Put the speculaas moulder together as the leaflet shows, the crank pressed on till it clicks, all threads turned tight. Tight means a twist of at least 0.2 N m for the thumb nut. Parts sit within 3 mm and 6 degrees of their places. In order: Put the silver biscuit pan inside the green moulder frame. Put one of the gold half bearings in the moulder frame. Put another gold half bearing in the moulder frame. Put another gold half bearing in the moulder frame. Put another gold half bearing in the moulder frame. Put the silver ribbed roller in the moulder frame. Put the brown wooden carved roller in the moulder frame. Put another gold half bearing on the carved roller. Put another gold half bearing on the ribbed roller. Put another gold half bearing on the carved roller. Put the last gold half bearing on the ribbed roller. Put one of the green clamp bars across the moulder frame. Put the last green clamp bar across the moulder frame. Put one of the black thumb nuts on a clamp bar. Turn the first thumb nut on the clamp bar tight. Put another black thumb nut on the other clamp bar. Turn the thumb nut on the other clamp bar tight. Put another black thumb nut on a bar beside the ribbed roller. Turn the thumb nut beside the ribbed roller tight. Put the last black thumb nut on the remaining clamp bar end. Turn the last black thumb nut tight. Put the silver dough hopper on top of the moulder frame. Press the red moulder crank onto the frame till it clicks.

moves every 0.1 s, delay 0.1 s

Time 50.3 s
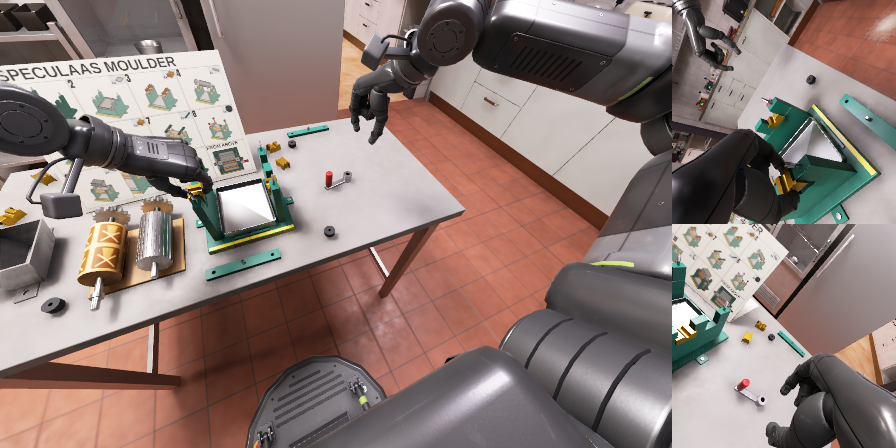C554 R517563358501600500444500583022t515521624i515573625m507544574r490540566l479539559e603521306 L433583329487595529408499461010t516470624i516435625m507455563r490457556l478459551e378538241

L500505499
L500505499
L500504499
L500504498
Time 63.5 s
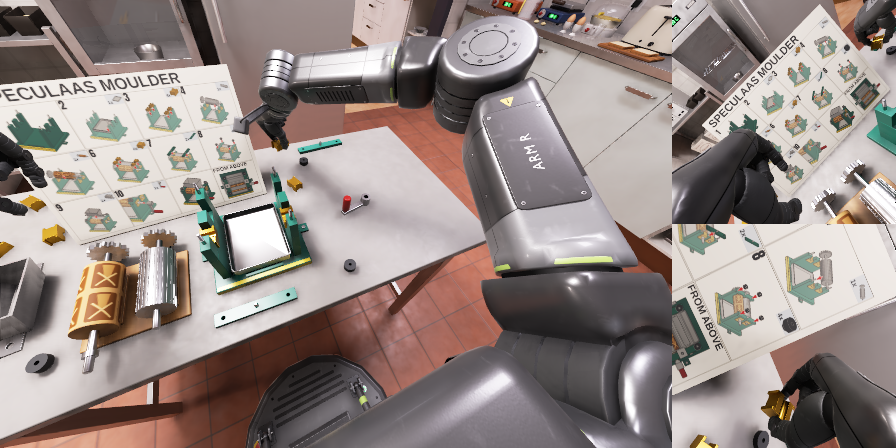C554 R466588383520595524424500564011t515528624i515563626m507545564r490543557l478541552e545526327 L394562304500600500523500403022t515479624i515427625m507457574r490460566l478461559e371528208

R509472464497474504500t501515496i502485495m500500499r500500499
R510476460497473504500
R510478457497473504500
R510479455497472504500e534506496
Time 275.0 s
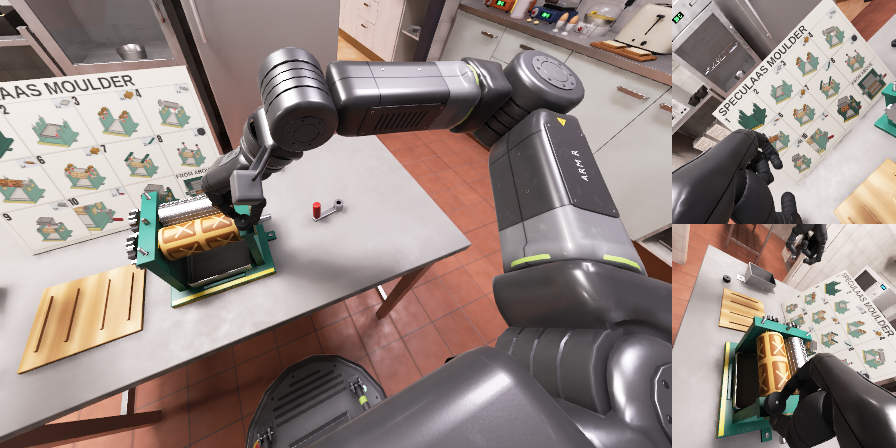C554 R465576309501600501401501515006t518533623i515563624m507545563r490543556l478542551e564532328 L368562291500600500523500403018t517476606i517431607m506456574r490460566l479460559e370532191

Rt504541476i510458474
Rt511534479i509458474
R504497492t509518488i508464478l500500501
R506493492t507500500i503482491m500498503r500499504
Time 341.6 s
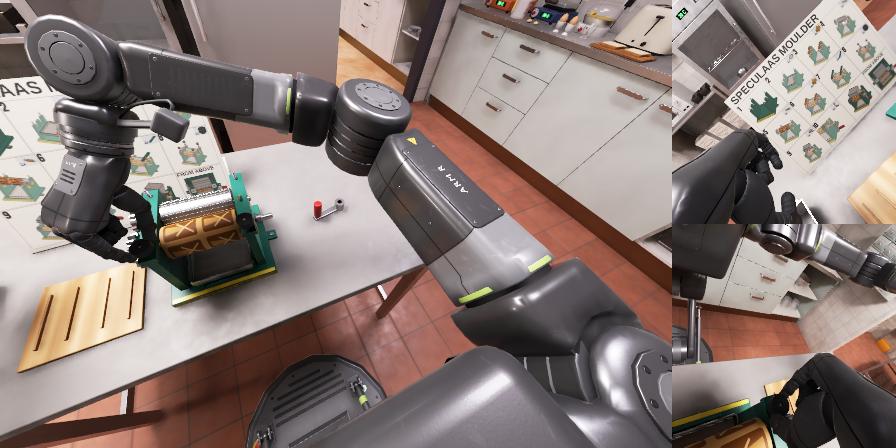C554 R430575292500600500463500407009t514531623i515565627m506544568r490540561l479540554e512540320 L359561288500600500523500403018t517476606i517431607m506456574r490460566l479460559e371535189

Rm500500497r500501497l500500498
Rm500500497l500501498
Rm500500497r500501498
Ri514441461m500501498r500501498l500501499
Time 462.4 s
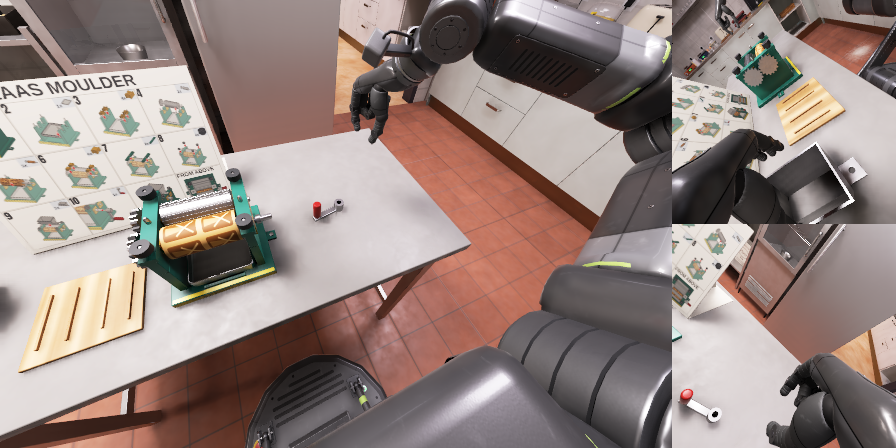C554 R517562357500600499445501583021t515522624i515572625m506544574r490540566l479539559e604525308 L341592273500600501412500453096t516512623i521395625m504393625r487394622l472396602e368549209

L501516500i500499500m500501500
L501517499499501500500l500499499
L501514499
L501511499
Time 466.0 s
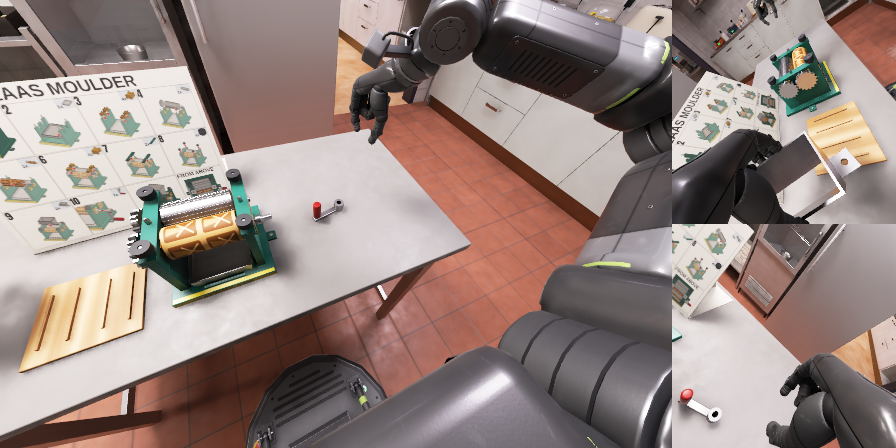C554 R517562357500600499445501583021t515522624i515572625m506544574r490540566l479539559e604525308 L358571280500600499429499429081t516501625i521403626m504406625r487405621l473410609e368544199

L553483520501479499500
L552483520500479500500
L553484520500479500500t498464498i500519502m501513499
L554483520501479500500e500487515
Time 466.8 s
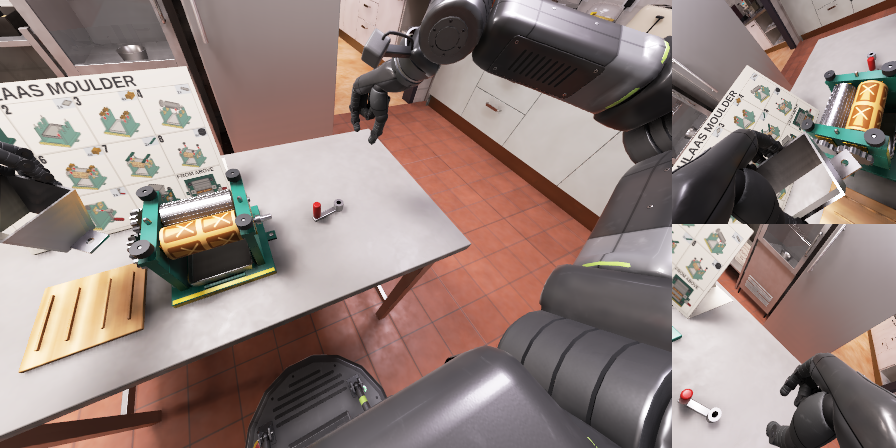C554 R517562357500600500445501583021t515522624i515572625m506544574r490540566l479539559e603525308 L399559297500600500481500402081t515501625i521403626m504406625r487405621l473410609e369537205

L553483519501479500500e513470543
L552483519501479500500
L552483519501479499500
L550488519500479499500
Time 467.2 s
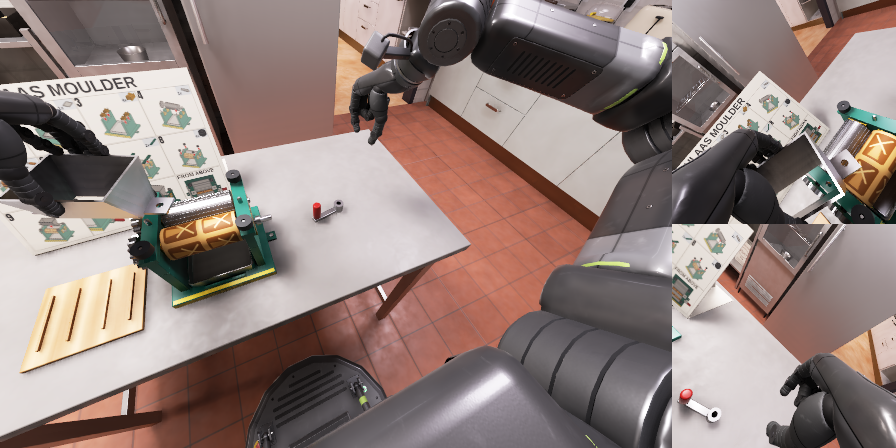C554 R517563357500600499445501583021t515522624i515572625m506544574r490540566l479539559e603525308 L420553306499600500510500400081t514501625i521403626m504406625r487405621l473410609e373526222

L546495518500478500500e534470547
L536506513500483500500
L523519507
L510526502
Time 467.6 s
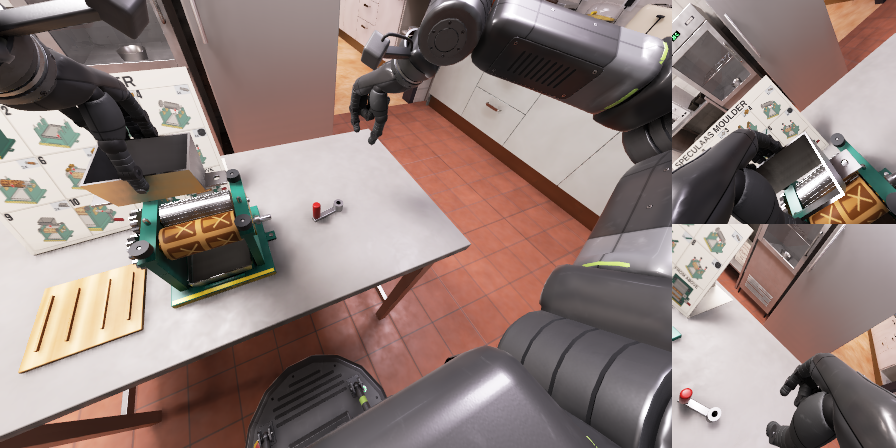C554 R517562357500600499445501583021t515522624i515572625m506544574r490540566l479539559e603525307 L438551313499600500537500407081t514501625i521403626m504406625r487405621l473409609e385515240

L503526499
L500517499
L500507499500499500500
hold
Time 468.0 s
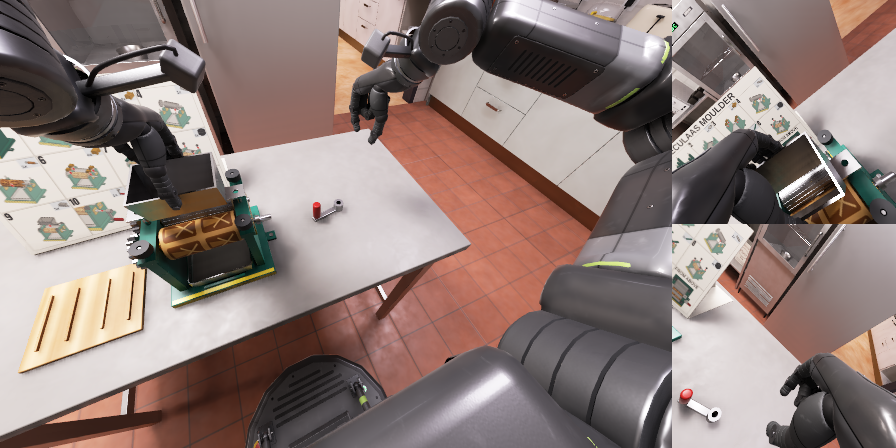C554 R517562357500600499445501583021t515522624i515572625m506544574r490540566l479539559e603525308 L441561314500600500538500408081t514501625i521403626m504406625r487405621l473409609e386518244

hold
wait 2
Lt501464498
L498499498
L497499498
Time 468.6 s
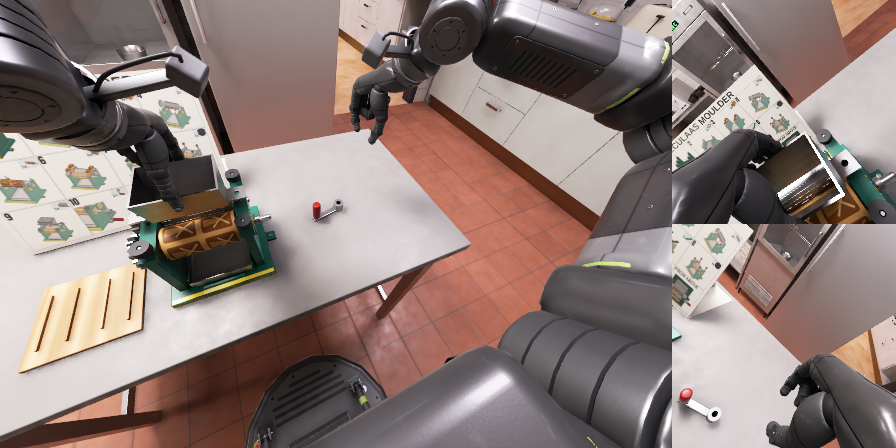C554 R517562357500600499445501583021t515522624i515572625m506544574r490540566l479539559e603525308 L441562314500600500539500408081t515501625i521403626m504406625r487405621l473409609e386518244

hold
hold
hold
L502499498
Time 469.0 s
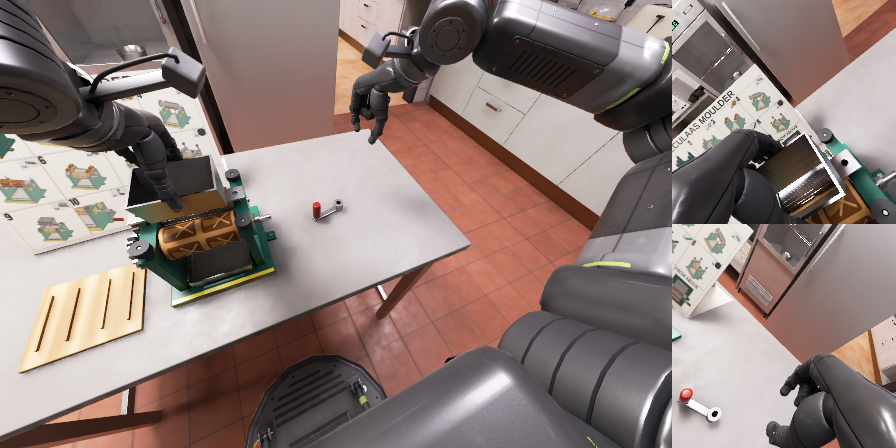C554 R517562357500600499445501583021t515522624i515572625m506544574r490540566l479539559e603525308 L440562314500600500539500408081t515501625i521403626m504406625r487405621l473409609e386519244

L503499497501500499500
hold
hold
hold
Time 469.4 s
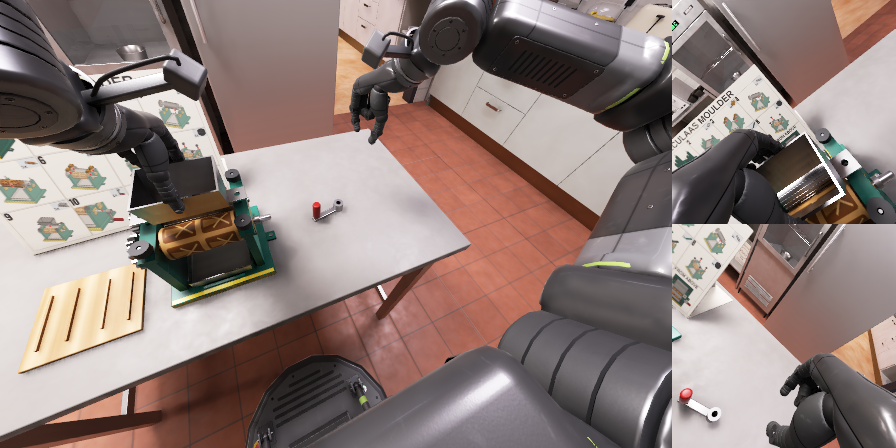C554 R517562357500600499445501583021t515522624i515572625m506544574r490540566l479539559e603525308 L441562313501600501539500408081t515501625i521403626m504406625r487405621l473409608e385519244

L499500499
L499502499
L499503499
L500504498
L500504498
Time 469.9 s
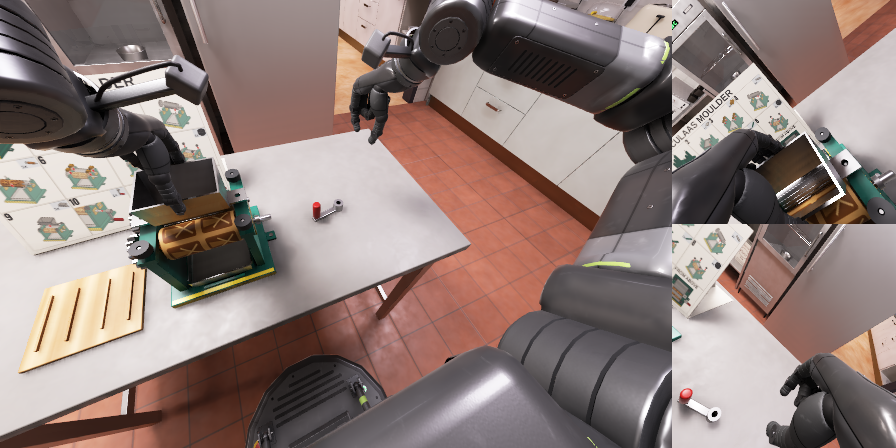C554 R517562357500600499445501583021t515522624i515572625m506544574r490540566l479539559e603525308 L441564313501600501539500408081t515501625i521403626m504406625r487405621l473409608e385519244

L500505498500500501500
L500504499
L500504499
L499503499
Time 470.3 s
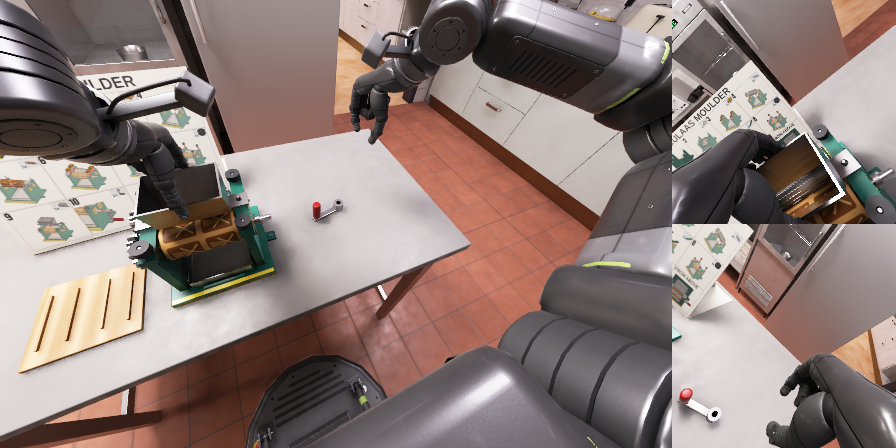C554 R517562357500600499445501583021t515522624i515572625m506544574r490540566l479539559e603525308 L441566313500600501539501408081t515501625i521403626m504406625r487405621l473408608e385520245

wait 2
L499500498t500473500i500514502m500510500r500506501l500499500
Lt500491501i500505501m500503500r500502500
Lt500501500i500499500m500499500r500499500
Lt500501500i500499500m500499500r500499500l500499500
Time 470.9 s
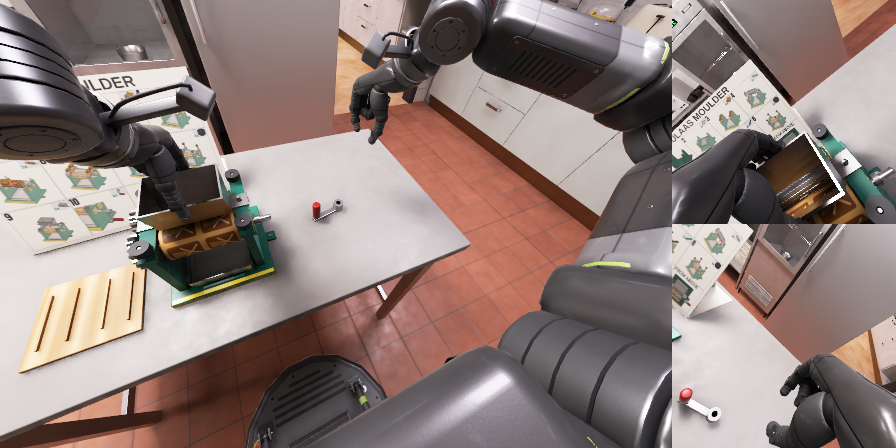C554 R517562357500600499445501583021t515522624i515572625m506544574r490540566l479539559e603525308 L441567313500600501539501408083t515502624i521402626m504406625r487405621l472408608e385521245

L500500499t500501500i500499500m500498500r500498500l500498499
Lt500501500i500499500m500498500r500498500l500498499e501496499
Lt500505500i500496499m500493500r500493500l500495498
Lt500508499i500494499m500491500r500492500l500489495
Lt500506499r500493500l500489495
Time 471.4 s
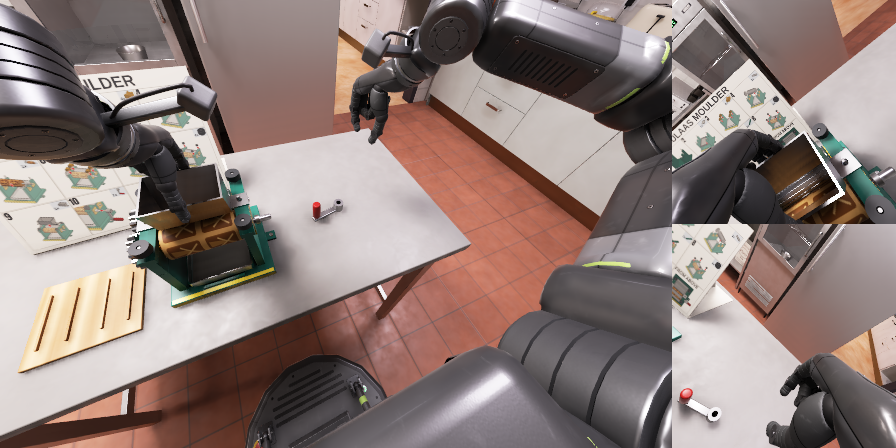C554 R517562357500600499445501583021t515522624i515572625m506544574r490540566l479539559e603525308 L441567313500600500539501408091t515506624i521399625m504402625r487401621l473407608e385520244

Lr500497500l499492496
L499497498i500501500l499497498
L499489498t500499500
L500480499
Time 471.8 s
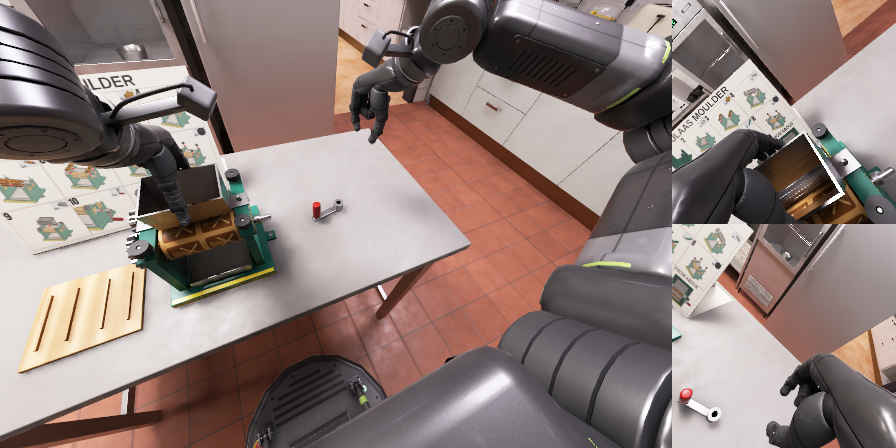C554 R517562357500600499445501583021t515522624i515572625m506544574r490540566l479539559e603525308 L441567313500600500539500408096t515512623i521394624m504395625r487394621l472396602e385520244

L500477499l500501501
L500480499l500500501
L499488499
hold
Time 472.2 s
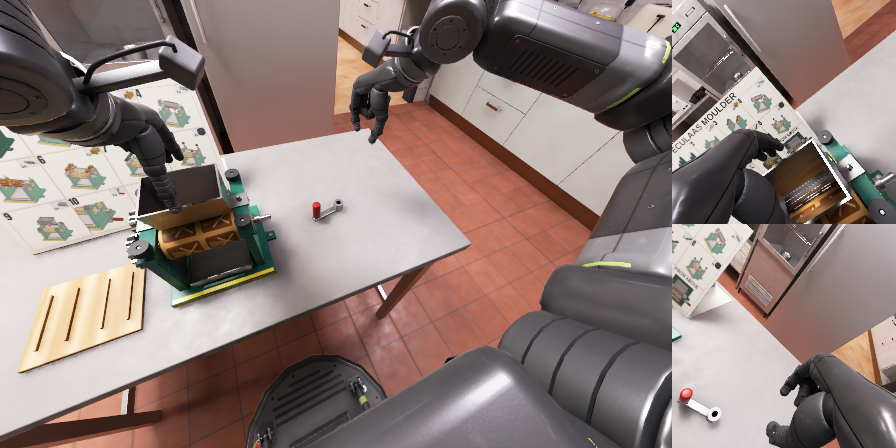C554 R517562357500600499445500583021t515522624i515572625m506544574r490540566l479539559e603525308 L441559313500600501539501408096t515511623i521395624m504395625r487394621l472396602e386517244

L499499498
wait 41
Ri500501500
Rt500496501i500505501m500500504
Rt500486502i502516502m499502520
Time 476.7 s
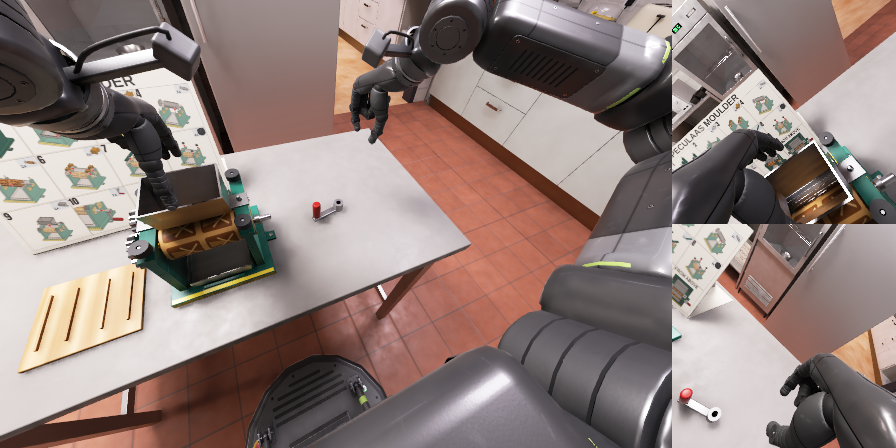C554 R517562357500600499445501583021t515522624i515572625m506544574r490540566l479539559e603525308 L441558313500600500539501408096t515511623i521395624m504395625r487394621l472397603e386516243

Rt500475501i505525501m498523542
Rt500472498i507526498m500555544
Rt501480497i506517497m501556528
Rm502538507
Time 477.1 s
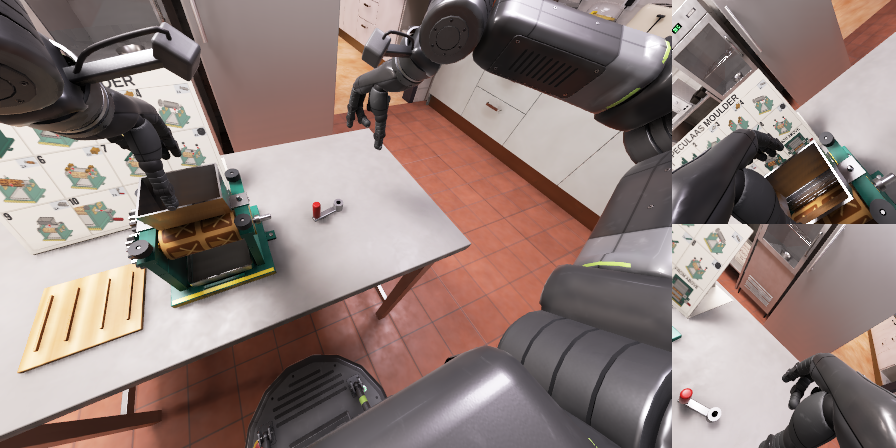C554 R517562357500600499445501583070t515498626i520598627m504567618r490540566l479539559e603525308 L441558313500600500539501408096t515511623i521395624m504395625r487394621l472397603e386516243

Rt500496499m501516500
hold
hold
hold
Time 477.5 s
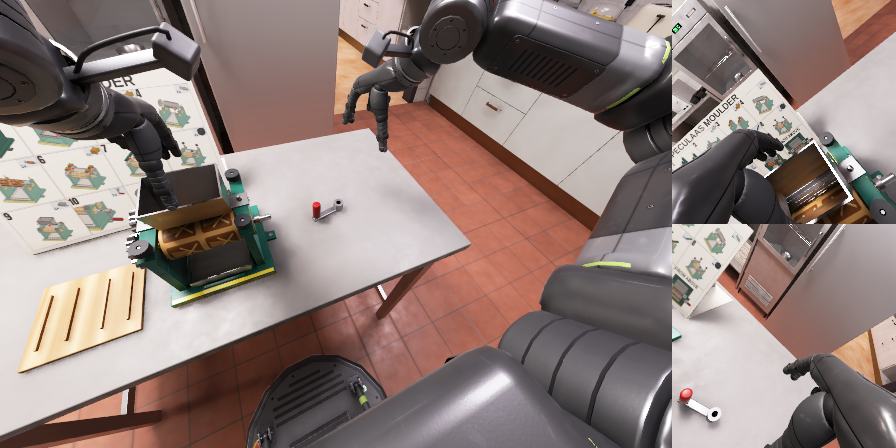C554 R517562357500600499445501583096t515488623i523605625m506606626r490540566l479539559e603525308 L441558313500600500539501408096t515511623i521395624m504395625r487394621l472397603e386516243

R498503498500493500500t500505502i500495501m500495500 L499489499
R496508497500486500500t500510502i500489501m500489500 L495481498
R496513496500479500500t500511501i501489500m500489499 L482481494500501500500
R495515495500475500500t500511500i501493499m500489500 L466490490500502500500
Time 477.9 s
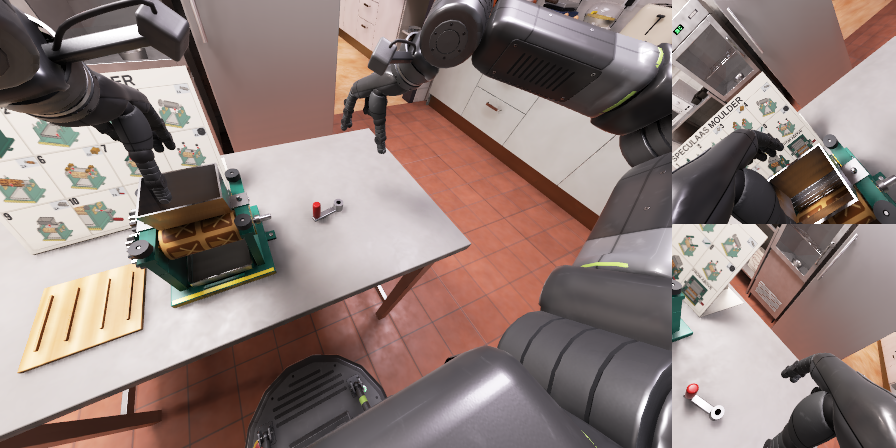C554 R516564356500600499435501576089t515494624i523596627m506598626r490540566l479539559e604527308 L440554313500600500539500408096t515511623i521395624m504395625r487394621l472397603e386515243

R494516494500473500500t500508500i500492499m500488500 L454499487500503499500e475515465
R493517494501473500500i500489500m500488500 L450506485500504499500e475517460
R494517495501473501500t500503498i500488500m500488500 L449508485500504500500
R494517495500473501500t500509499i500494500m500495500 L450508486500504500500
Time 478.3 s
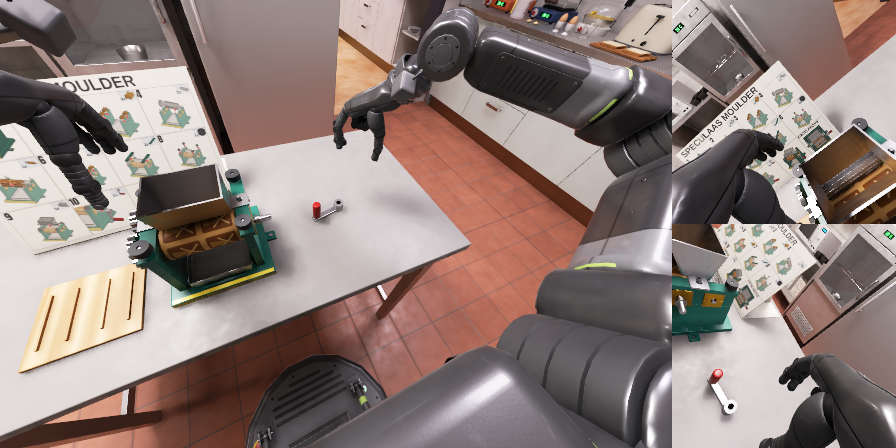C554 R514572355501600500411501546065t515504625i524584625m506584625r490540566l479539559e604531309 L422554308501600500535500406096t515511623i521395624m504395625r487394621l472397603e378520230

R495517495500472500500t500511500i500495500m500495500 L450508486500504500500
R494517495500472500500t500504501e489505510 L450508486500504500500
R494517495500472500500t501518498i499488498m500488497r500501498l500500499 L449508486500503500500
R494517495500472500500t500503500i500499500m500499500r500500501l500500501 L450508486500503500500
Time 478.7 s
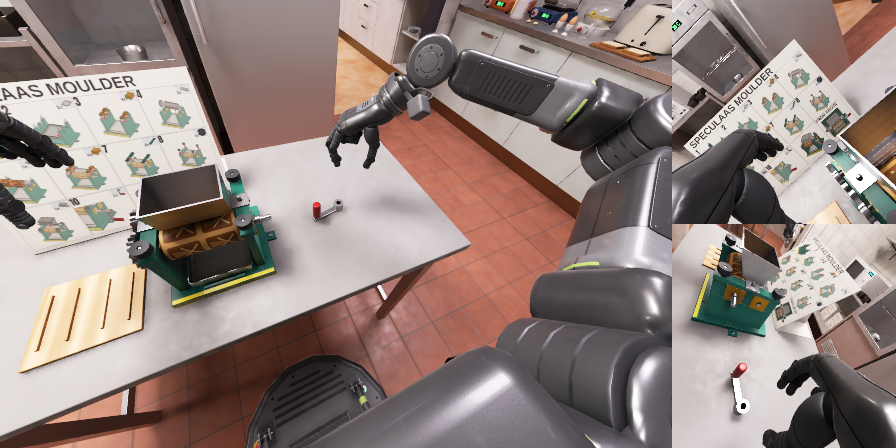C554 R512579353500600500400500510049t515513625i524577625m506577625r490540566l479539559e602535312 L402558303501600500529500404096t515511623i521395624m504395625r487394621l472397603e371530214

R495517495500472500500t500504499i500499500m500499500r500500501 L452508486500503500500
R495518495500472500500t499496501i501505501m500505502 L455507487500504501500
R495518495500472500500t500498500i500502500 L463506489
R495517495500473500500m500502500e480506513 L473504492500502500500
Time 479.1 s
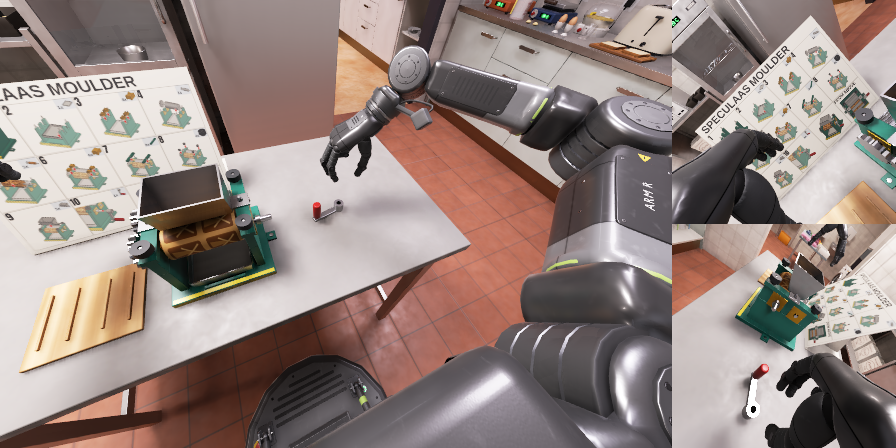C554 R509587352501600500404501471042t515518624i524575625m506576625r490540566l479539560e595538317 L383561298501600500525500403096t515511623i521395624m504395625r487394621l472397603e369537203

R495517495500472500500t500499500e478505513 L485501495e500501493
R495517495500472500500e476506513 L495500498
R496516496500474500500e475507513
R496516496500477500500e480507509
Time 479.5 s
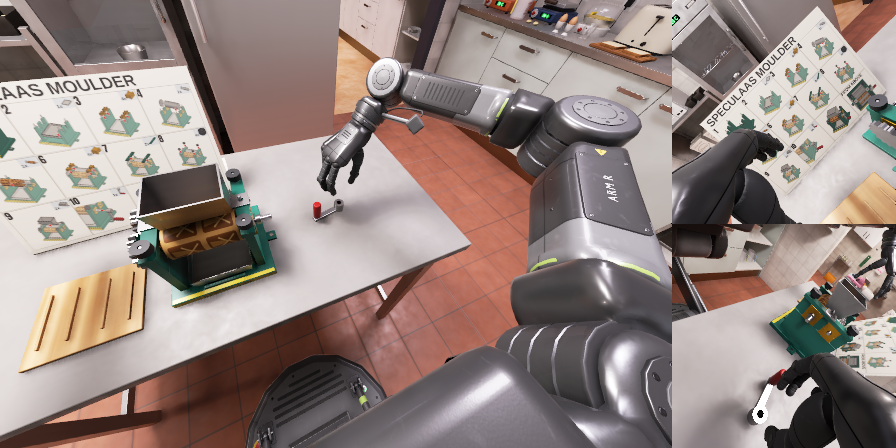C554 R507594350500600500422500437045t515517624i523576625m506577625r490540566l479539560e587541323 L377562296501600500524500403096t515511623i521395624m504395625r487394621l472397603e369538199

R498516497500484500500e485508507
R499513498500491500500e491506504
R500508499
hold
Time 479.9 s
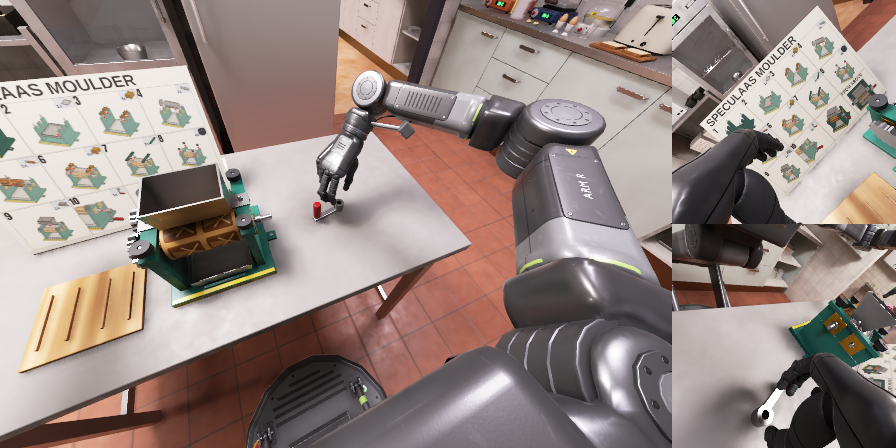C554 R506600349500600500436500423045t515517624i523576625m506577625r490540566l479539560e581544325 L377562296501600500524500403096t515511623i521395624m504395625r487394621l472397603e369538199

hold
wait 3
L502499500
hold
hold
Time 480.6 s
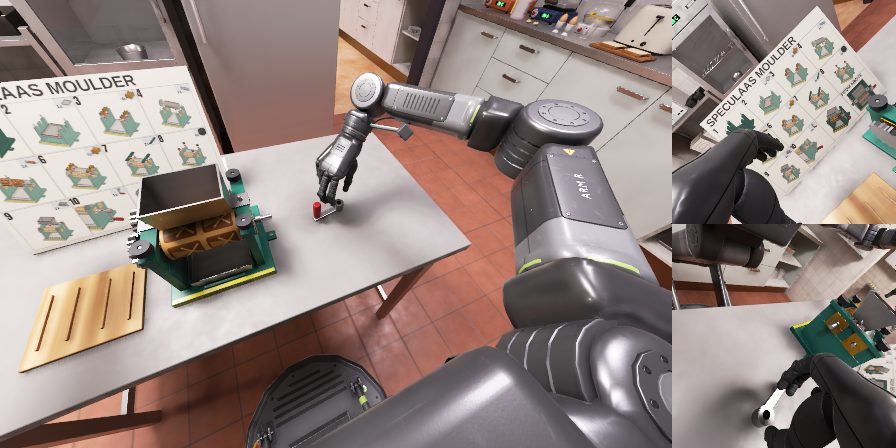C554 R506600349501600500436500423045t515517624i523576625m506577625r490540566l479539560e580544326 L377562296501600500524500403096t515511623i521395624m504395625r487394621l472397603e369538199

hold
hold
hold
hold
hold
hold
R501499499
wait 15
R501506501t500501500
R502513502t501513498i500495499m500495499r500500499l500500499
R502518502t500502500i500498500m500498500r501500500
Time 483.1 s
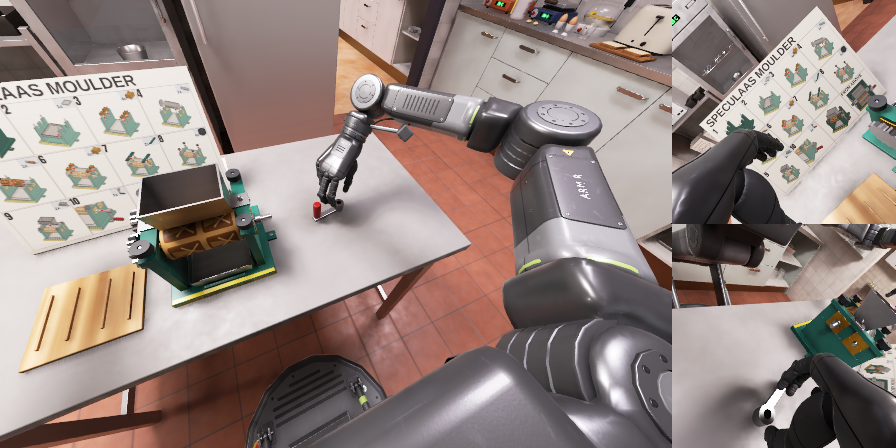C554 R506602349501600500436500423044t515518624i523576625m506577625r490540566l479539560e580544326 L378562296501600500524500403096t515511623i521395624m504395625r487394621l472397603e369538199

R502517501501500501500t500509498i500495499m500495499r500500499
R502515500t499496501i500500501m500500501r500500501
R502512499
R501507499500500500500t500495501
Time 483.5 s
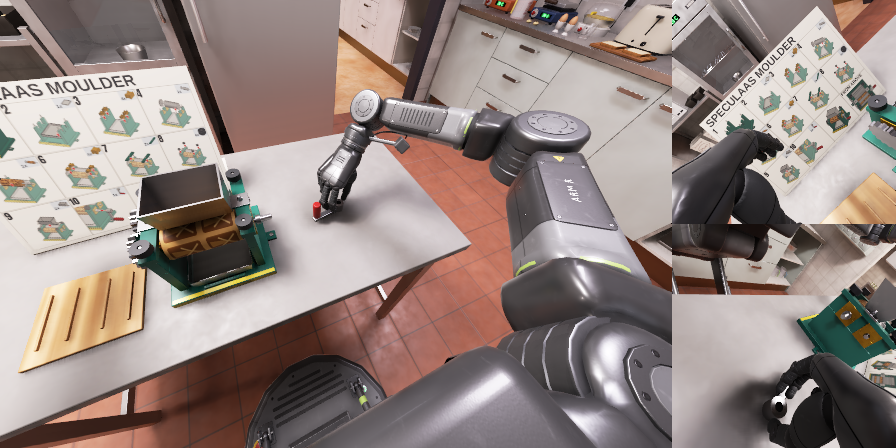C554 R507609350500600500436500423034t515524624i524572625m506573625r490540566l478539559e580548326 L378562296501600500524500403096t515511623i521395624m504395625r487394621l472397603e369538199

hold
Rr500500499
hold
hold
hold
hold
hold
hold
Rm500501501
hold
hold
Rm500502501
hold
hold
hold
hold
hold
hold
Rm500503501
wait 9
Rm500503501
hold
hold
hold
hold
hold
hold
Rm500504501
hold
hold
hold
hold
Rm500503502
hold
hold
hold
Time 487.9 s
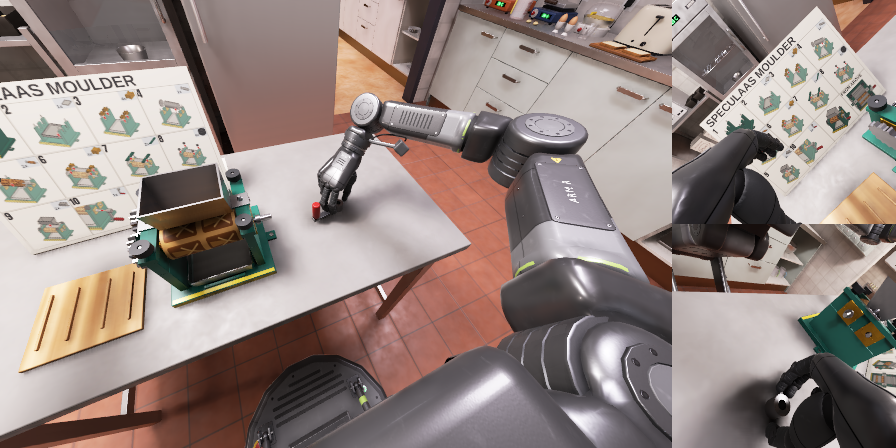C554 R507610350499600500436500423038t515520624i524573626m506573625r490540566l478539559e580549326 L377562296501600500524500403096t515511623i521395624m504395625r487394621l472397603e369538199

hold
hold
hold
Rm500504501
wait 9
Rt500504500i500496500m500499501
Rt500505500i500494500m500496500
Rt500505500i500494500m500495500
R501501500t500504500i500494500m500495500
Rt500504500i500494500m500495500
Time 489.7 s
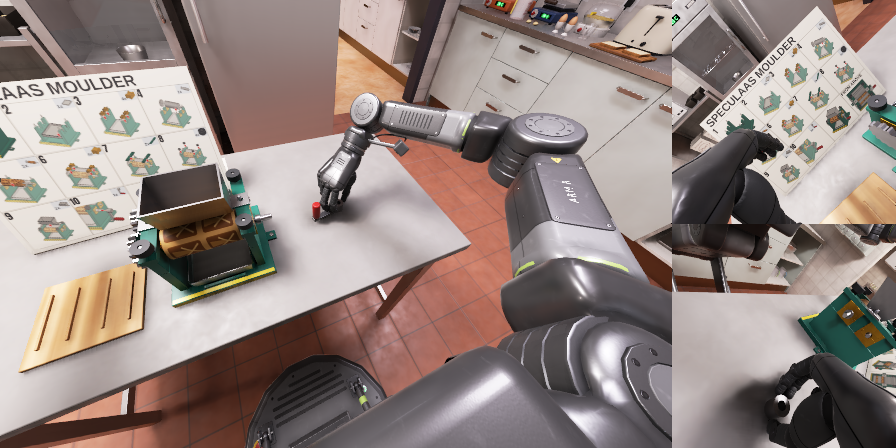C554 R507610350499600500436500423030t515525624i524568626m506571625r490540566l478539559e580549326 L378562296501600500524500403096t515511623i521395624m504395625r487394621l472397603e369538199

Rt500504500i500494500m500495500
Rt500504500i500493500m500495500
Rt500499500i500498499m500495500
Rm500495500
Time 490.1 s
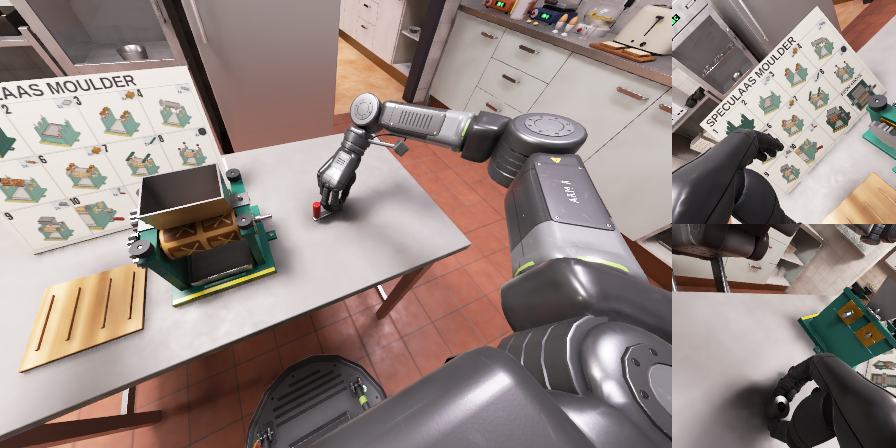C554 R507610350499600500437500423022t515527625i524563626m506566625r490540566l478539559e580549326 L378562296501600500524500403096t515511623i521395624m504395625r487394621l472397603e369538199

Rm500495500
hold
Rm500496500
Rm500496500
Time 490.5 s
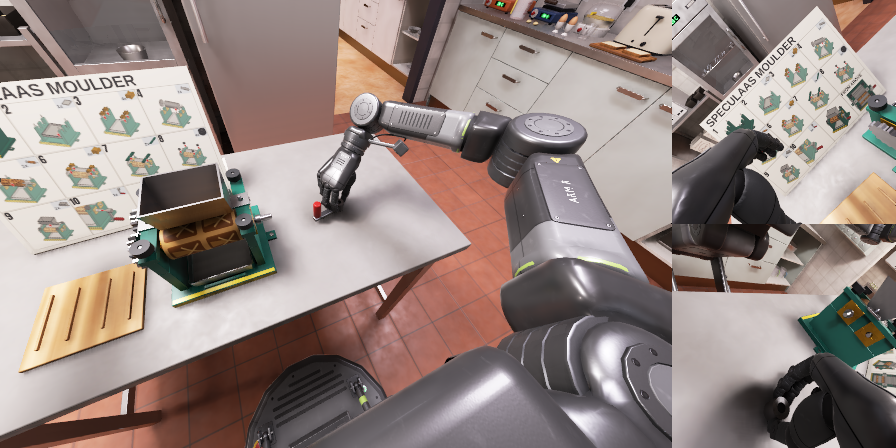C554 R507610350500600500436500423021t515526625i524562625m506561625r490540566l478539559e580549326 L378562296501600500524500403096t515511623i521395624m504395625r487394621l472397603e369538199

Rt501510498i499496499m500498499
Rt502524493i498490497m499493496r500500498l501500498
Rt504535486i497485494m499487493r500500497
Rt504535485i497483493m499486493r500500497l501500497
Ri497482493m499485493r500500497
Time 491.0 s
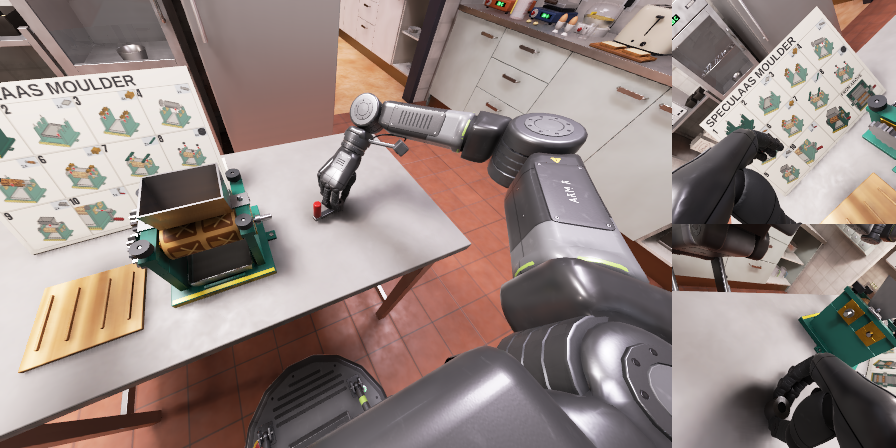C554 R507610350500600500437500423017t515529624i524562625m506559624r490540564l479539558e580549326 L378562296501600500524500403096t515511623i521395624m504395625r487394621l472397603e369538199

Rr500500497l500500498
Rr500500497l500500498
Rr500500497l500501498
hold
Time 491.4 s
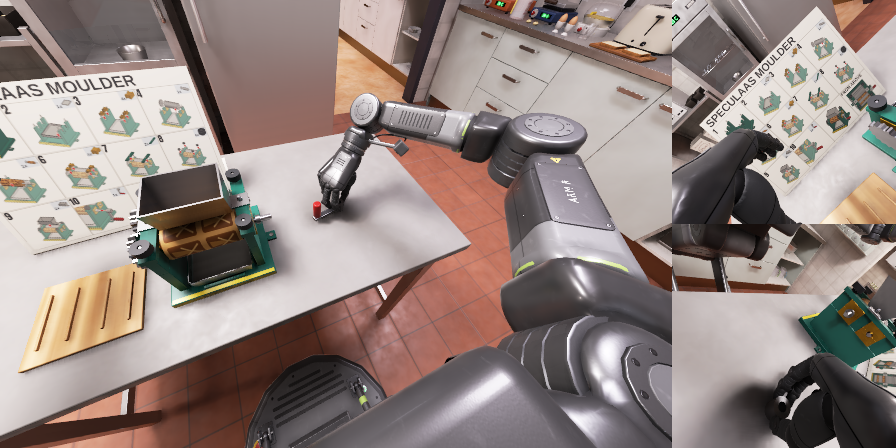C554 R507610350500600500437500423016t514530624i523562625m505559624r490540561l479540555e580549326 L378562296501600500524500403096t515511623i521395624m504395625r487394621l472397603e369538199

Rr500501498l500501498
hold
hold
Rt505533486r500501498l500501499
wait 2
Rr499502499l500500499
R499494499
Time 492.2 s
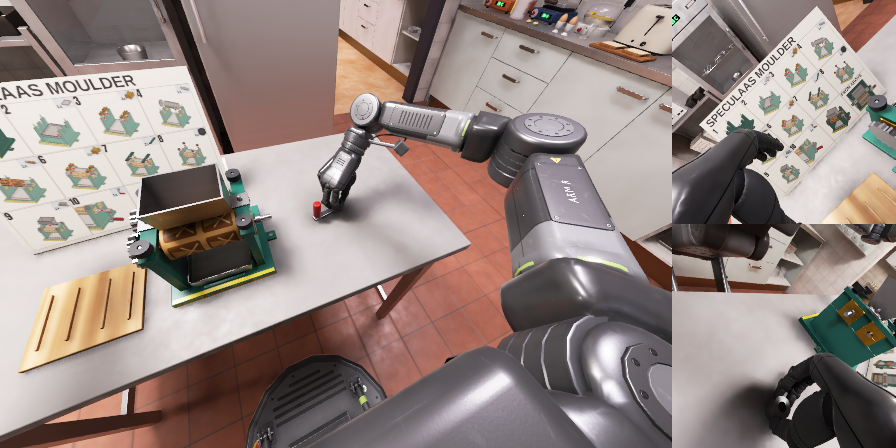C554 R507610350500600500437500423016t514529624i523561625m505559624r490541556l478542551e580549326 L378562296501600500524500403096t515511623i521395624m504395625r487394621l472397603e369538199

R498484498e499489500
R497478497498505501500e502488499
R497480496494512502500e507494497
R497486495490519503500
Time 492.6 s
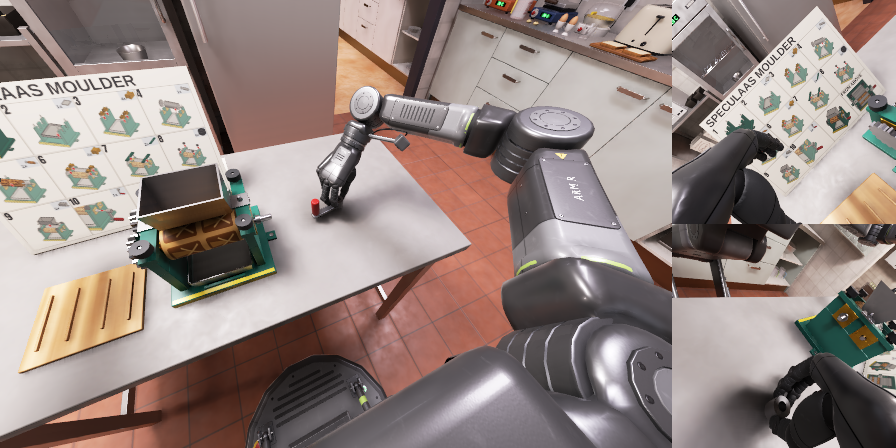C554 R506605349500600499435499424016t514530624i523562625m505559625r490543556l478542551e580546326 L378562296501600500524500403096t515511623i521395624m504395625r487394621l472397603e369538199

R496490495488523505500
R496493496487525505500t504533486i497481492
R496494495486526505500
R495494494486526505500
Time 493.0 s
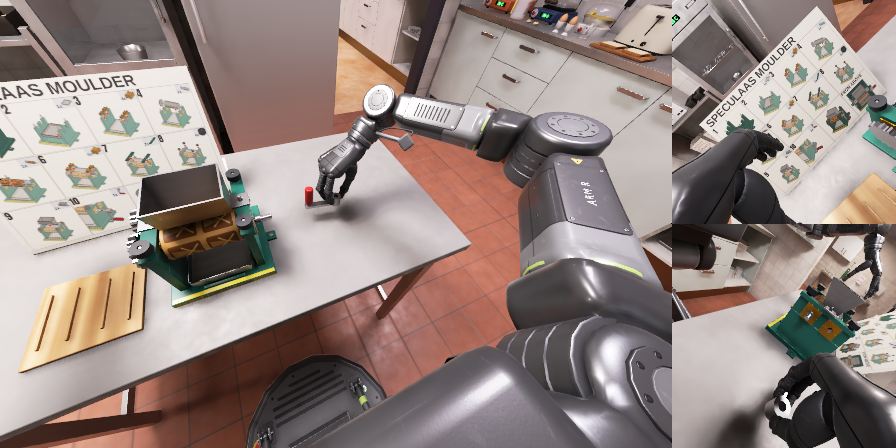C554 R504601347492599485416486448016t515530624i523562625m505559624r490543556l478542551e586547323 L378562296501600500524500403096t515511623i521395624m504395625r487394621l472397603e369538199

R495495493487526505500e522503488
R496496493487525505500e520501488
R496495493487525505500
R495495493487525505500
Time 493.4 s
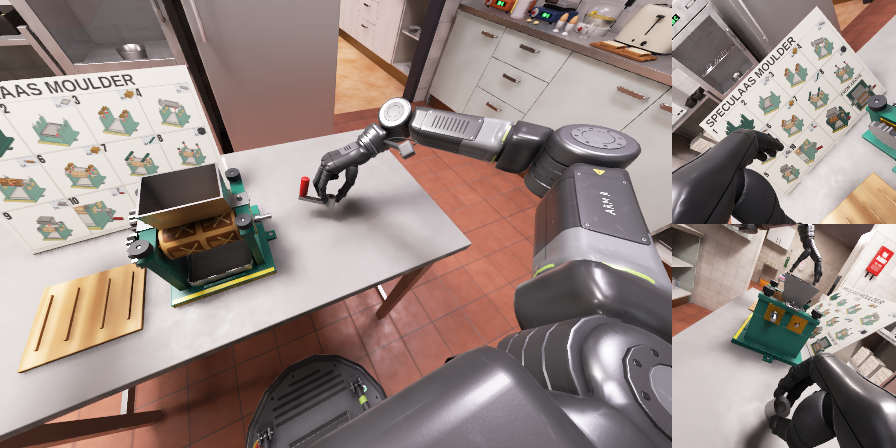C554 R501599344478593472405473485016t515530624i523562625m505558624r490543556l478542551e595549319 L378562296501600500524500403096t515511623i521395624m504395625r487394621l472397603e369538199

R495496492487525505500
R495495493487525505500
R496496492487525505500
R496496492487525505500
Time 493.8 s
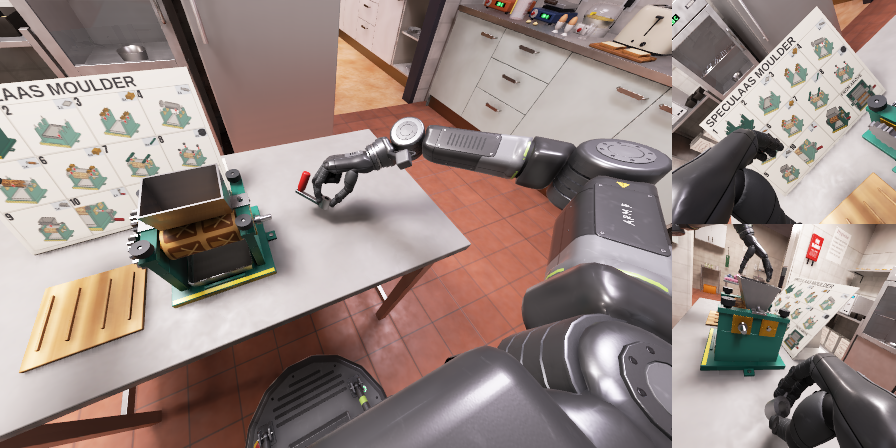C554 R498598341462586465408468524016t515530624i523562625m505558624r490543556l478542551e603550313 L377563297501600500524500403096t515511623i521395624m504395625r487394621l472397603e369538199

R495496491487525505500t503532486i498480492e515492487
R495495492488525505500
R495496493489523504500
R495496493488521503500
